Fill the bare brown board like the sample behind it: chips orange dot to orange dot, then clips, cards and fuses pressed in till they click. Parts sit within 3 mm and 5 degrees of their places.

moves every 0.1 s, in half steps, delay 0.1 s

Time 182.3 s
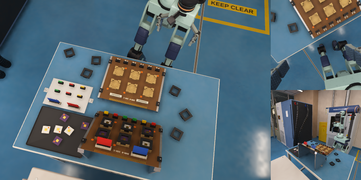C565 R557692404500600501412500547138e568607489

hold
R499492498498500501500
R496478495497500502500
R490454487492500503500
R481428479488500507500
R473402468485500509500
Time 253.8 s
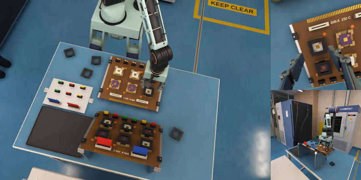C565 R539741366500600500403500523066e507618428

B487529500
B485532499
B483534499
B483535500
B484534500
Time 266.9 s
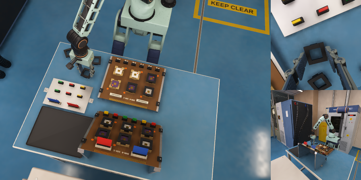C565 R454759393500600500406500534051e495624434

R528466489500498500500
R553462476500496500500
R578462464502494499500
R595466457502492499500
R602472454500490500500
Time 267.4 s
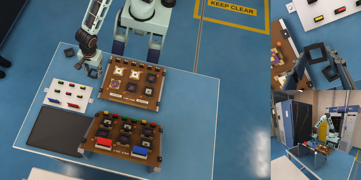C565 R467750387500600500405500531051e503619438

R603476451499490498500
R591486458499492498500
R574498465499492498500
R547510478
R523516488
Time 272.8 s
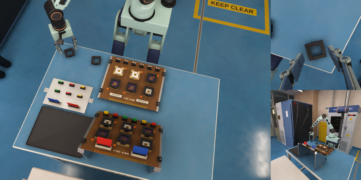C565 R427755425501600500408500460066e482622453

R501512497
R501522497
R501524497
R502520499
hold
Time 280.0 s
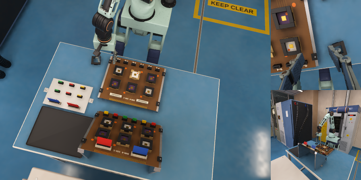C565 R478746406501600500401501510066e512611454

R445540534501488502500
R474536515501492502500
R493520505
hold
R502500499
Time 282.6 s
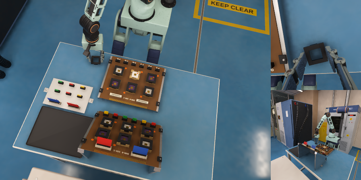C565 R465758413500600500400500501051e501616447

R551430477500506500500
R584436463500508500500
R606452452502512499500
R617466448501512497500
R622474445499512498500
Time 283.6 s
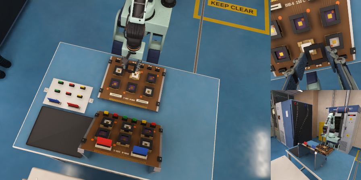C565 R515742392499600501402499520051e522609455

R518536491497504499500
R504520498
hold
hold
hold
R500504500
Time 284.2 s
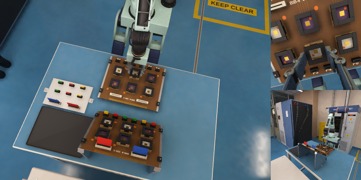C565 R519748390500600499403500522051e523612448

R502508499
R502512499
R500514500
R500516500
R500516500
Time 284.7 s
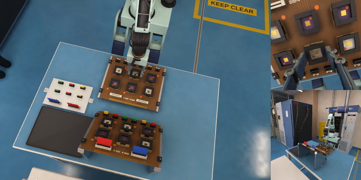C565 R519750390500600500403500522051e522612446

R500518500
R500516500
R500520500
R500524500
hold
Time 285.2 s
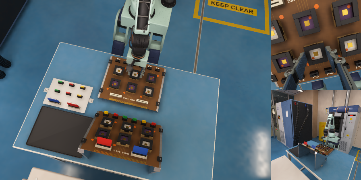C565 R519752390500600499403500522051e522613444

hold
hold
R501512502
R501502502
R501498502
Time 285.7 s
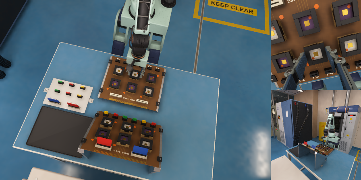C565 R519753390500600499403500522051e522613444

R500496500
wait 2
R500496500502500499515
R500498500
hold
R500500500
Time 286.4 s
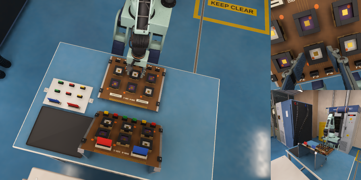C565 R519752390500600500403500522065e522613444

R500488500
R494472496
R470464484
R444466469500498500505
R416472452
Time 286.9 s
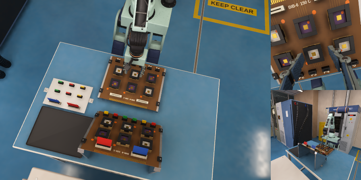C565 R515746387500600500403500522066e522612447

R398480442
R390488437
R390492437
R387492436
R387492436499502503500
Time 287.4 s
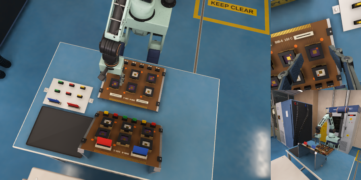C565 R487742371501600500402501521071e512617438

R389492435
R392492436
R390494437
R392498438
R404508444
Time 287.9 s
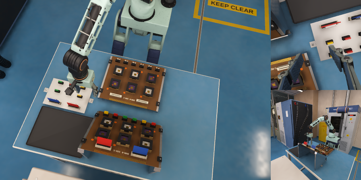C565 R457740354501600501402500522071e498630424

R419516451
R448522469
R474522485
R491512495
hold
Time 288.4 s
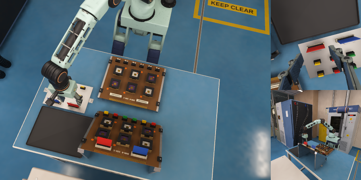C565 R442744345500600500402500522071e487645415

hold
hold
hold
R501514497
R503526497
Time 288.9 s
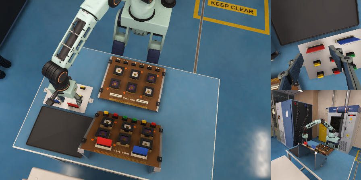C565 R442744345500600500403500522071e487645415

R501536497
R500534500
R500528500
R500518500
R500508500
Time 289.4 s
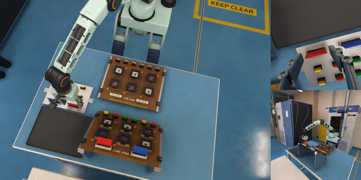C565 R442753344500600500403500522071e486648413

hold
R500500500
R500500500500500500475
hold
hold
hold
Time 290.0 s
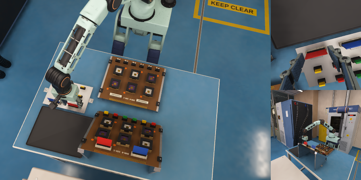C565 R442753344500600500403500522060e486649413

hold
hold
hold
hold
R500488500
R503474501
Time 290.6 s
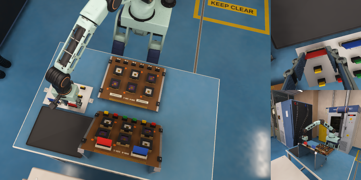C565 R442753344500600500403500522055e486649413

R518460512
R538456525
R568464544
R592474555
R606482554
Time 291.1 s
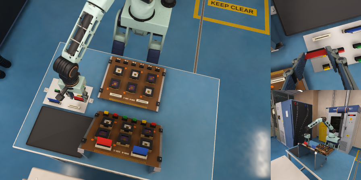C565 R453744351499600499403500522055e492637419

R613484544501500497500
R619488527
R620490513
R607500504
R588510498
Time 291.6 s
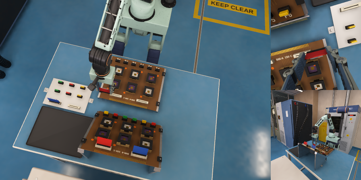C565 R484740360499600499403500522055e508623429

R553520498499500498500
R525524498
R506516500
hold
hold
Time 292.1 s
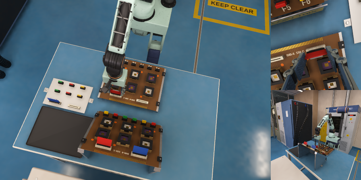C565 R494745360500600499403500522055e513622429

hold
R500502500
R502506499
R502508499
R500510500
R500516500
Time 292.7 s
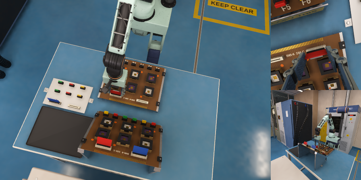C565 R494746360500600499403500522055e512622428

R500522500
R500520500
R500522500
R500522500
hold
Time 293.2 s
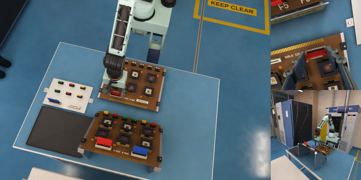C565 R494749360500600498403500522055e512624427

hold
R500508500
R500502500
R500498500
R500496500
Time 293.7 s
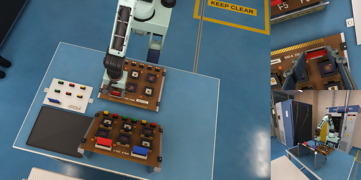C565 R494749360500600499403500522055e512624426

hold
hold
R500496500500500500515
R500498500
hold
R498500501
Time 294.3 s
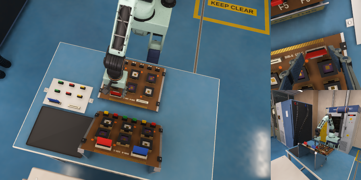C565 R494748360500600499403500522070e512623427

R500488500
R500472500
R493462499
R480458499
R450466494
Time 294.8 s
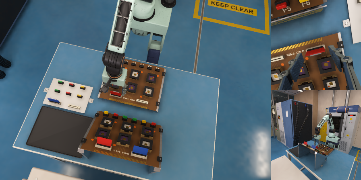C565 R493742359500600499403500522070e513622429

R418478490
R393490488
R382496486
R375502486
R375504484
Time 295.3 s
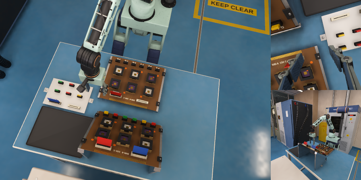C565 R468738356500600499403501522070e504625427

R377504485501500502500
R377504485
R379506485
R380508487
R393514488
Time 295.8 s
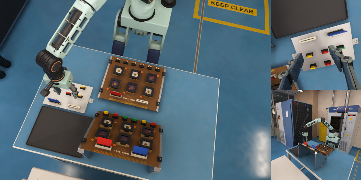C565 R435739352501600500402501522070e486640420

R413520488
R445524492
R474522495
R492512497
hold
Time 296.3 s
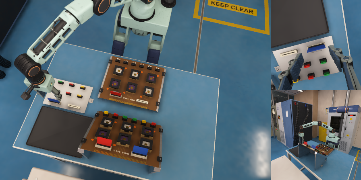C565 R418744350500600500403500522070e475657415

hold
R500500500
R500502500
R499514498
R499528498
